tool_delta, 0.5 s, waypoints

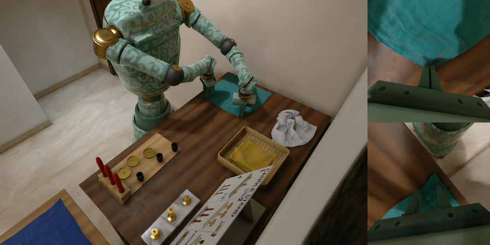R 115 873 1077, 0 100 0, -33 -1 95, 36. L 292 875 908, 0 100 1, 97 0 -24, 2. Base. Camera 897, -2 72 69, 100 2 0

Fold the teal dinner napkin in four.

R499504504 L503495501500500500501 B500500500
